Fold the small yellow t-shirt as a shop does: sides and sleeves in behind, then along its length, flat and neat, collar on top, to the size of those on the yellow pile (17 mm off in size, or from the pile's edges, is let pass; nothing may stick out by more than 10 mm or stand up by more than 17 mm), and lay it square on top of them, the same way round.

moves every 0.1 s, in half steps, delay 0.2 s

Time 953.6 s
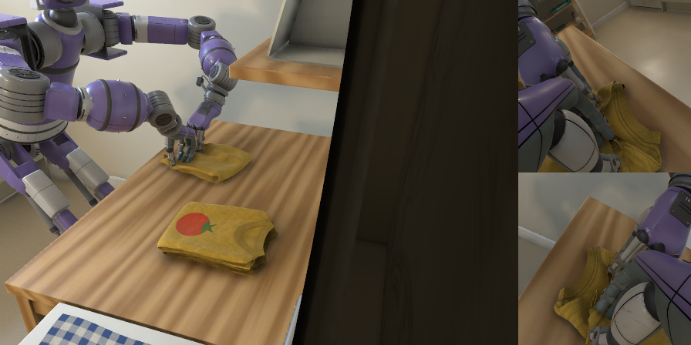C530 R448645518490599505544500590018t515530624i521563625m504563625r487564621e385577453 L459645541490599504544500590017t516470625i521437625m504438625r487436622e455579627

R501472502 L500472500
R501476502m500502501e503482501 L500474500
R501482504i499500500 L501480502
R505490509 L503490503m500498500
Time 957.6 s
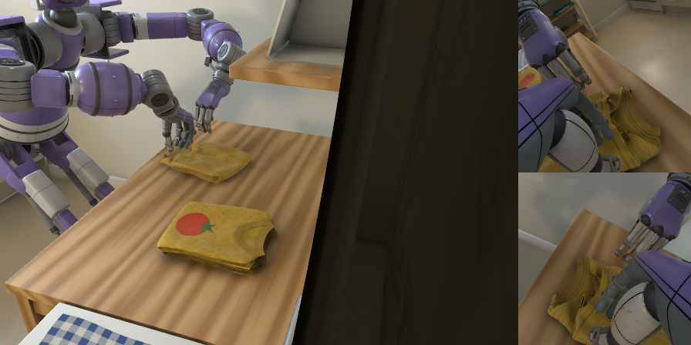C530 R448631512490599505544500590018t515530624i521563625m504563625r487564621e382572451 L465631548490599505544500590018t515470625i521437625m504436625r487436622e453573632

R500502500501500497500t500494500i500506500m500506500r500505500 L500502500497500499500t500505500i500494500m500495500r500495500
R499506498503500495500t500491500i500509500m500509500r500509500 L501506502496500499500t500509500i500491500m500491500r500491500
R499510496504500492500 L501510504491500499500
R501514496507500489500e485510492 L503514503487500500500i500495500
R501518496508500487500 L503520503485500499500
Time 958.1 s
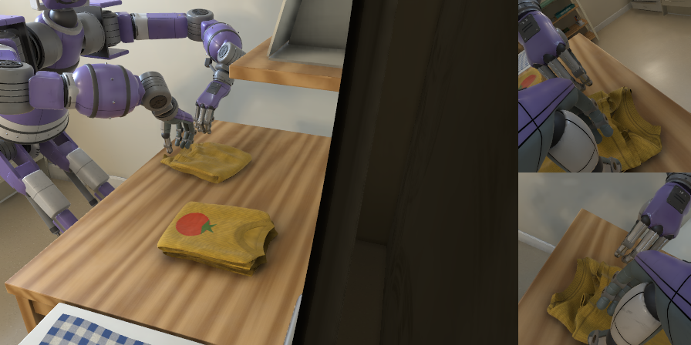C530 R448632512493600506544497590033t515523624i521571625m504571625r487572621e380573450 L465632548491600501544503590033t515477625i521430625m504429625r487429622e453574634

R498522494508500487500 L503522503485498499500
R496524495506502487500 L501524504485498499500
R499522496506502487500 L503522503487498498500
R499520498506500492500 L501520504491500499500
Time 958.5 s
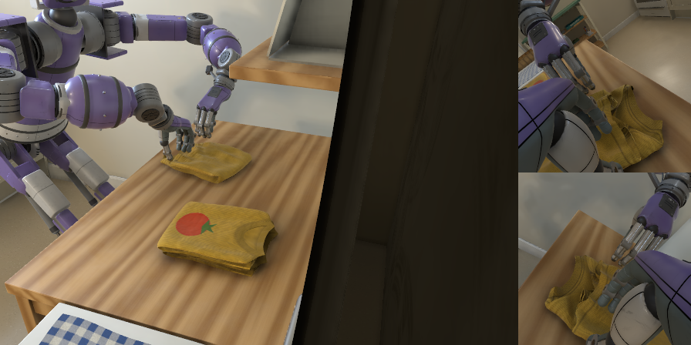C530 R448637511503599512544488589036t515521624i521572625m504572625r487573621e375577448 L466637548492599490544513589036t514479625i521428625m504428625r487427622e451579638

R499520498504500494500 L501520502494500500500
R499518498 L502518499
R500518500 L500518500
R500518500 L500516500
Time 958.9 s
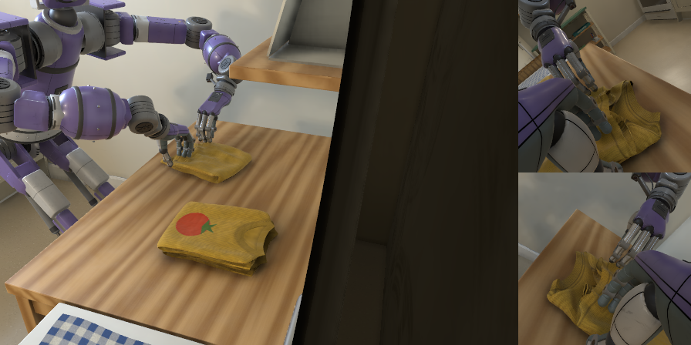C530 R448641511508598516543483588036t515521624i521572625m504572625r487573621e373581447 L466641549492599485543517588036t514479625i521428625m504428625r487427622e450582639

R500516500 L500516500
R500514500 L500514500
R500514500 L500514500
R500510500 L500512500
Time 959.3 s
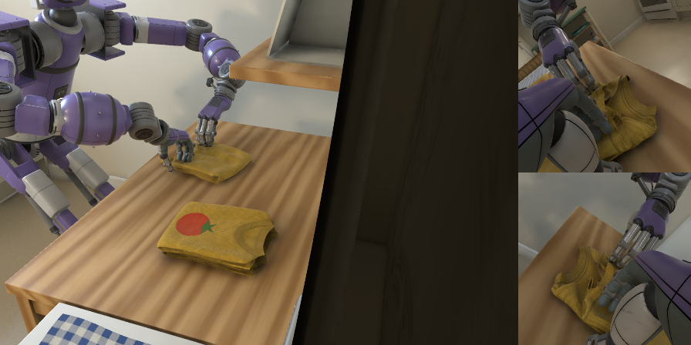C530 R448644511508598516543483588036t515521624i521572625m504572625r487573621e373583448 L466644549492599485543517588036t514479625i521428625m504428625r487427622e450584639

R500508500 L500510500
R500508500 L500506500
R500506500 L500506500
Le502496499
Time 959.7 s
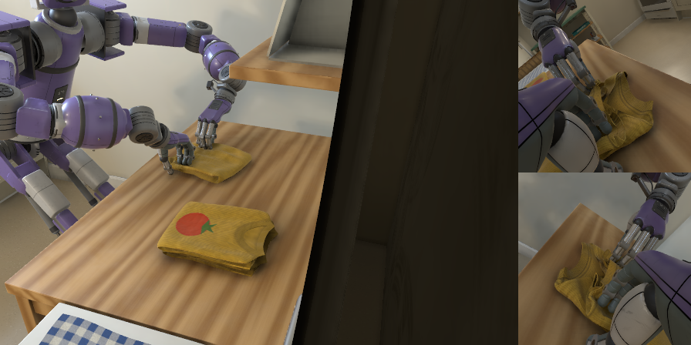C530 R448646511508598516543483588036t515521624i521572625m504572625r487573621e374584448 L466646549492599485543517588036t514479625i521428625m504428625r487427622e450585639

Re502498499 L501504502500500500500
hold
Ri501501500 Lt501500500i499500500r500500499
Rt500503500i501498500m500497500r500498500 L500504500t501495500i499503500m500503500r500503500
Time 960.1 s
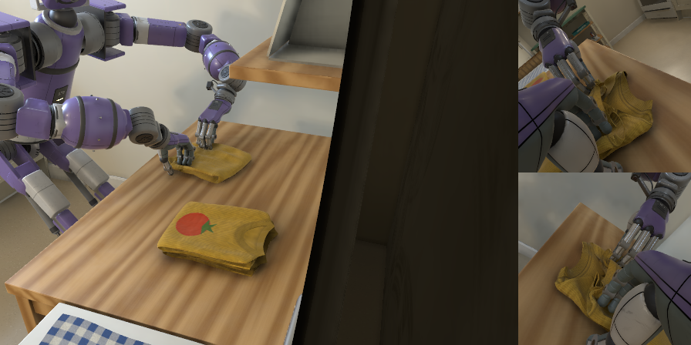C530 R448646511508598515543483588036t515522624i521572625m504572625r487573621e374584448 L466646549493598484543517588036t515478625i521428625m504427625r487427622e450584639

R501504502504500499500t500505500i500495500m500495500r500495500 L499504498497500503500t500494500i500505500m500505500r500505500
R503504503507500496500 L497504497493500504500t500494500m500505500
R503504503507500496500t500504500i500495500m500495500r500496500 L497504497493500504500t500495500i500505500m500505500r500505500
R501504504508500498500t500504500i500495500m500495500r500496500 L499504496493500504500t500495500i500505500m500505500r500505500
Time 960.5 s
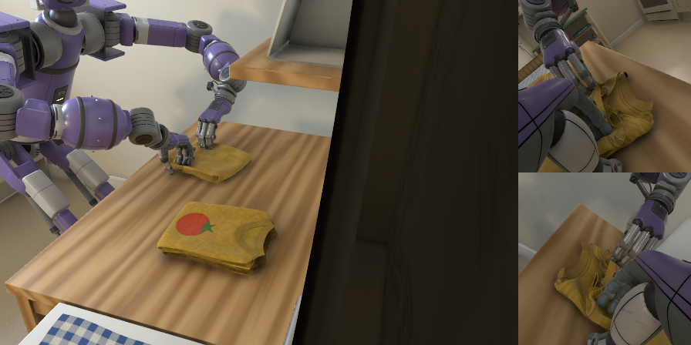C530 R448646511509598518543480588029t515525624i521568625m504568625r487569621e373585448 L466646548491598482543520588027t515474625i521431625m504431625r487431622e450585639

R502504506510500497500t500504500i500495500m500495500r500496500 L499504496493500504500i500505500m500505500r500505500
R502504506511500494500t500504500i500495500m500495500r500496500 L499504496491500505500t500496500i500505500m500505500r500505500
R501504504511500494500t500504500i500495500m500495500r500496500 L499504496489500506500t500496500i500505500m500505500r500506500
R501506504513500494500t500504500i500495500m500495500r500496500 L499504498487500506500t500496500i500505500m500505500r500506500
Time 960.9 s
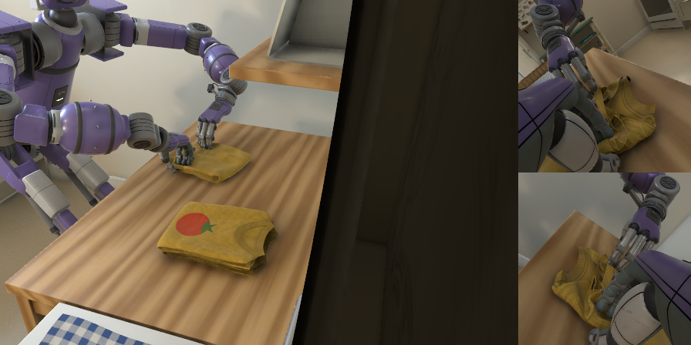C530 R449646513512596524542473586019t515529624i521562625m504563625r487565621e372588447 L465646547488596476542527587017t515469624i521437626m504437625r487436622e449588639

R503506503517500493500t500503500i500495500m500495500r500496500 L499506498483500507500t500496500i500506500m500505500r500506500
R503506503518500492500t500503500i500495500m500495500r500496500 L499506498482500510500t500495500i500506500m500506500r500506500
R501504504517500493500t500503500i500495500m500495500r500496500 L497506497484500509500i500506500m500506500r500506500
R501504502513500494500i500494500m500495500r500496500 L499504496487500506500t500495500i500507500m500506500r500506499
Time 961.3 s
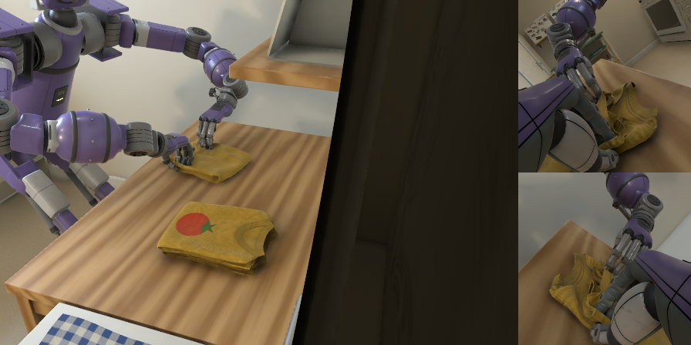C530 R449646514517592534541462583008t515534624i521557626m504557625r487560621e369594448 L465646546483592465541538583007t515464625i521442626m504442626r487443622e448592640

R503504501507500496500t500503501i500494500m500495500r500496500 Lt500494500i500508499m500507499r500507499
Rt500503501i500493499m500494500r500496500 Lt500493499i500509498m500507499r500506499
Rt500504500i500494498m500494499r500495500 L499506498t500497499m500508499r501505500
Rt500505499r500495500 Lt501487496i499509497m501505497
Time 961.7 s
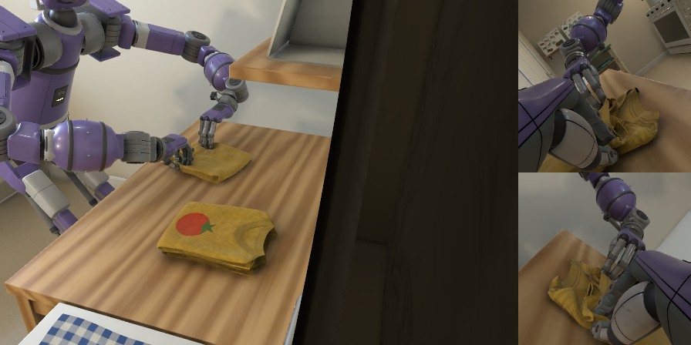C530 R450646514520590540540456581000t515537625i521552626m504552626r487555621e367597448 L465646546481590460540544580001t515463626i522446627m503447627r487450622e447594641

Rt501516495i498489496m501494497r500493500 Lt503472489i498517493m501509495
Rt503529487i497481492m501491495 Lt505459480i497524488m502512492
Rt505539479i497475487m501487492 Lt505457477i495525487m501514492
R500504500i497475487 Lt505457477i492522489
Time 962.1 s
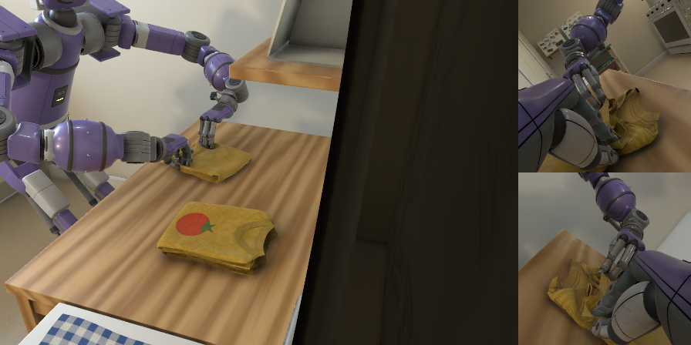C530 R450646514520590540540456581000t515537625i521551626m504550626r487548622e367597448 L465646546481590460540544580000t515463626i526450626m504447627r488452622e447594641

Li495524488
Lm496513493
hold
hold
hold
